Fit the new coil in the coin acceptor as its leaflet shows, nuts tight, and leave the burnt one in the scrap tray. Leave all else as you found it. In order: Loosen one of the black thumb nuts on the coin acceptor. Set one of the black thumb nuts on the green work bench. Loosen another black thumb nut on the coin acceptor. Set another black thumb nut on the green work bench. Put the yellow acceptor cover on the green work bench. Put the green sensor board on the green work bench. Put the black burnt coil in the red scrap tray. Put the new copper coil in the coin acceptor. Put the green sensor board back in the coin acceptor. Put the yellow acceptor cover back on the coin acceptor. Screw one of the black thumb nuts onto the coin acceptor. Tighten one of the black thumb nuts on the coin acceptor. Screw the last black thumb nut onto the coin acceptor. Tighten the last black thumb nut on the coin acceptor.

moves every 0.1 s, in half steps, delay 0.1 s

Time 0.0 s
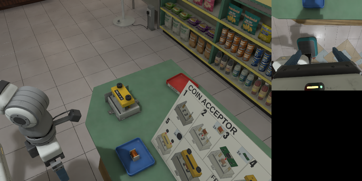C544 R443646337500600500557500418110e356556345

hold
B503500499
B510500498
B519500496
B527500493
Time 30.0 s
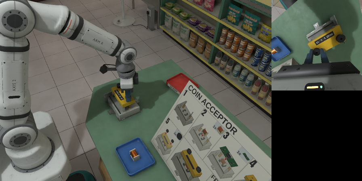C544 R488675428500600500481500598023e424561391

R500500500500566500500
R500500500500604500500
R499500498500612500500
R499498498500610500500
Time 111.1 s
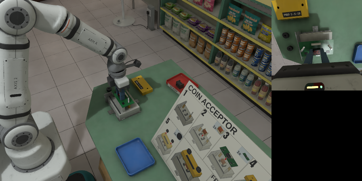C544 R479681436500600500548500412025e423561394

hold
hold
R500502500500500500510
R500502500500500500509
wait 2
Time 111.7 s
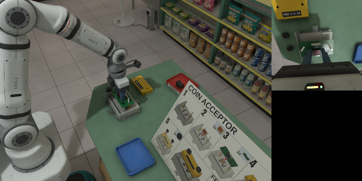C544 R479682436500600500548500412035e423561395

hold
hold
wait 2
R500476500
R501456502499498498500
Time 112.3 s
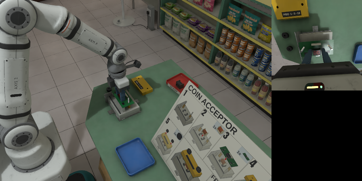C544 R479681436500600500548500412034e423561395

R501456502499490498500
R504468505500480500536
R511478514500472500500
R517484525500466500500
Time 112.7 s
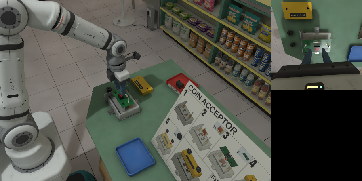C544 R480672437501600500557500418036e419559392

R525490539500464500500
R532494548500464500500
R532496548500464500500
R531500547500466500500
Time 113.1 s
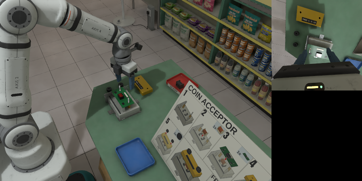C544 R487670447501600500579500439070e425562398

R530500545500466500500
R530500545500464500500
R529500544500464500500
R527500542500464500500
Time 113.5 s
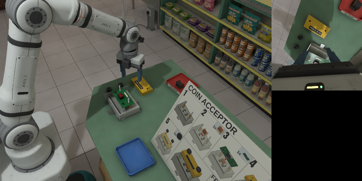C544 R492670455500600500591500459070e429565403

R527502542500464500500
R526504540500464500500
R524510537502464499500
R522516531502464499500
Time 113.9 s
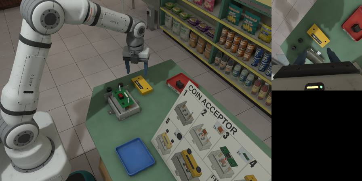C544 R498671465500600500599500486070e435570409

R517522525500466500500
R514526522500466500500
R509534515500464500500
R507540509500464500500
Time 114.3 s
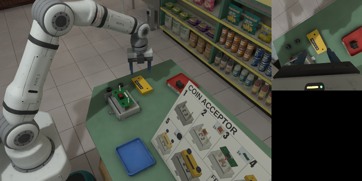C544 R502676470500600500599500513070e440574414

R504546505502464499500
R501548502502464499500
R500546500500468500500
R500542500500472500500
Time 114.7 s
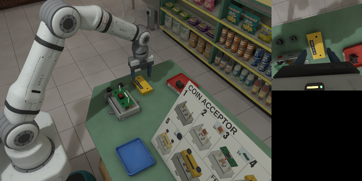C544 R502688471500600500591500541070e444579418

R500524500500484500500
hold
hold
hold
hold
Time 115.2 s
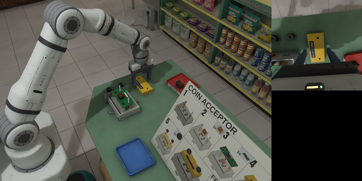C544 R502691471500600500588500548070e445580419

R500514500
R498528501
R498532501
R500526500
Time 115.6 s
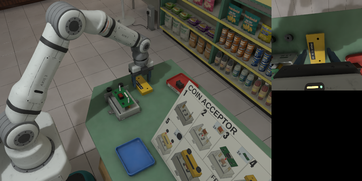C544 R502695471500600500588500548070e446581420

R499516498
hold
hold
R500498500499498498480
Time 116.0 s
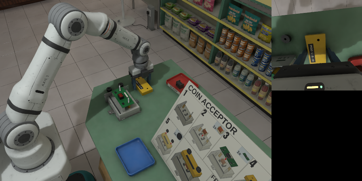C544 R502698471500600500588500548070e448583421

hold
R500500500500500500500
hold
hold
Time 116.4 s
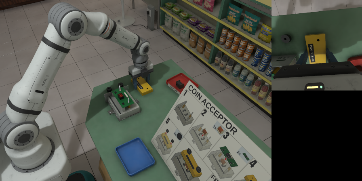C544 R502698471500600500588500548057e447583421

hold
hold
R500500500500500500490
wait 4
R500472500
R500442500
R500414500
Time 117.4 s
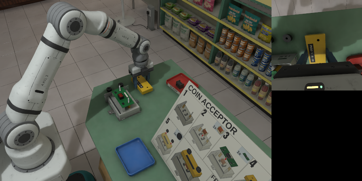C544 R502694471500600500588500548057e447582421

R498402497
R489400483
R477410464
R461440439
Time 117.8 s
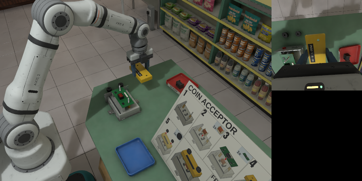C544 R500671467501600500588499548057e437572411

R450470420
R446490410
R443500410
R443510410
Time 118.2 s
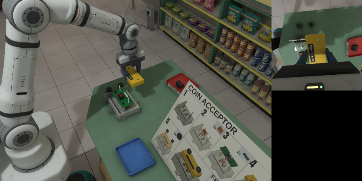C544 R490667451501600500588499548057e428564401

R448522419
R467536447
R487544480
R499530496
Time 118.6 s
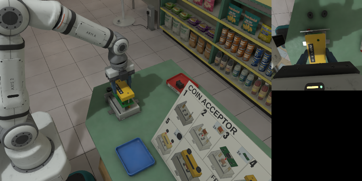C544 R481675437500600500588500548057e421560393

R500510500
hold
hold
hold
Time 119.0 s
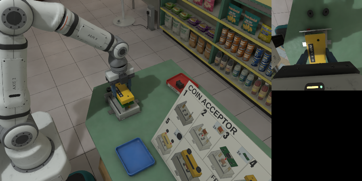C544 R481676437500600500588500548057e422560394

R500504500
R500508500
R500510500
R500510500
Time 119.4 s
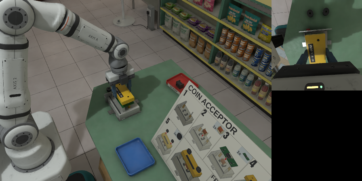C544 R481677437500600500588500548057e422561394

R500512500
R500512500
R500510500
R500510500
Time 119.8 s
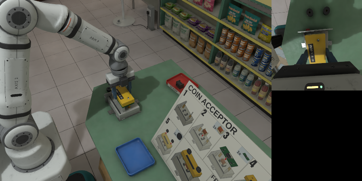C544 R481680437500600500588500548057e423561395

hold
R500502500
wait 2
R500502500500500500510
hold
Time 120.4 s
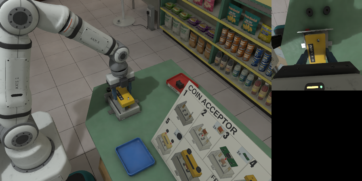C544 R481681437500600500588500548057e424561395

hold
R500500500
hold
hold
R500476500500502500500
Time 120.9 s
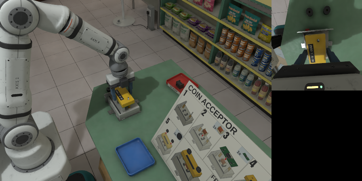C544 R481681437500600500588500548067e424561395

R499452506500508500470
R497448525500520500500
R492460549500532500500
R492476577500536500500
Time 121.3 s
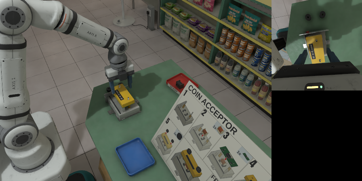C544 R480671442501600500594500535067e420560394

R488488595500536500500
R487500601501536502500
R487510594503536500500
R489526577503536500500
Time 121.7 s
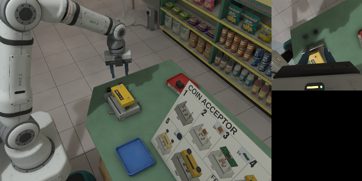C544 R478670461500600499599500512045e423563402

R493544559502536499500
R495568536502534499500
R498582517503528500500
R499576506501516502500
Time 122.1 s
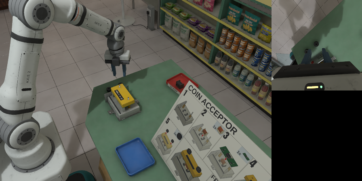C544 R476682472501600500599499486037e427568412

R501558502
R499532498
hold
hold
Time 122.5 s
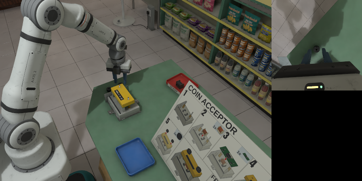C544 R476692472500600500598500481037e432572418

hold
R498510501500506500500
R498522501500512500500
R500526503500510500500
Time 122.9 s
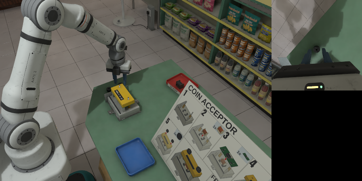C544 R476695472500600500597500477037e433573419

R500522500
R499514498
hold
hold
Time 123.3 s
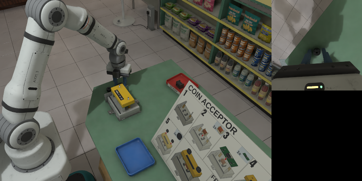C544 R476698472500600500597500475037e434574420

R500500500500500500481
hold
hold
R500498500
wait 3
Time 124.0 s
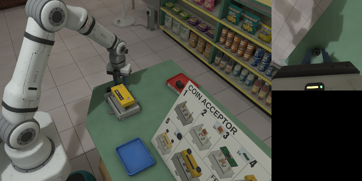C544 R476698472500600500597500475030e434574421

hold
hold
R500500500500500500493
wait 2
R500476500
R500450500
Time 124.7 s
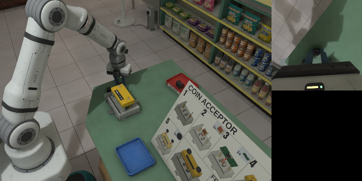C544 R476698472500600500597500475024e434574421

R499426498
R499416498
R501408492500504500500
R501410479500508500500
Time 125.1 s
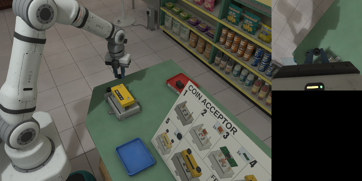C544 R476681472500600500597500475024e429569414

R503428452500510500500
R504454426500510500500
R507482411500508500500
R505502412498506501500
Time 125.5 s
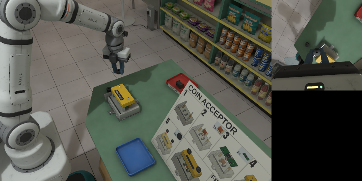C544 R477668460501600501595500468024e422563403

R504518434498506501500
R502526460499506498500
R501518484499504498500
R499506496
